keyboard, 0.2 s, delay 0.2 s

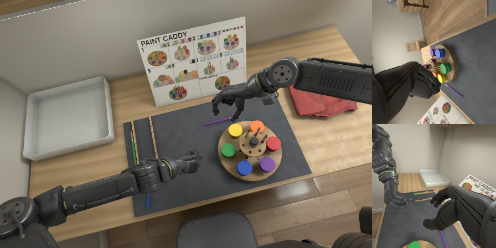R 60 605 287, -27 86 -44, -88 -4 47, 38, tips 13 14 105, 20 65 105, 5 65 105, -8 34 55, -18 33 50. L -50 717 200, 10 67 74, -97 -12 23, 0, tips 12 -36 103, 20 -43 105, 5 -45 104, -8 -35 51, -18 -34 46. Base. Camera 894, -8 91 40, 100 9 0

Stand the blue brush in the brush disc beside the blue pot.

R> a1 f3 s2 x1 L> d14 r8 w6 i2 e1 little 0 0 1
